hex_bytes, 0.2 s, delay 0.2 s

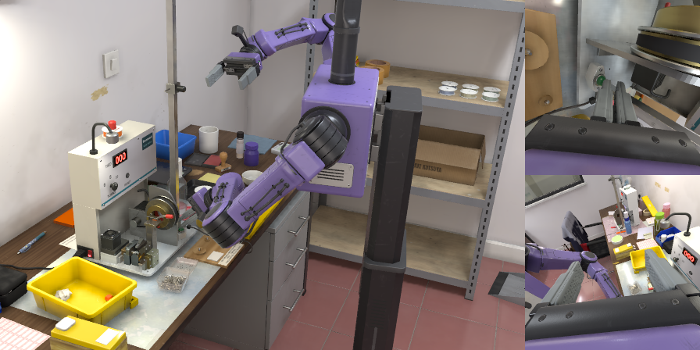R -80 479 1657, -44 30 -85, -87 10 49, 94. L -202 927 1691, -69 67 28, -62 -74 25, 8. Base. Camera 1007, 2 41 91, 100 -4 0

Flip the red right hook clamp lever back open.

8008008008008008000009C189B7097BD7FD809C32800800800
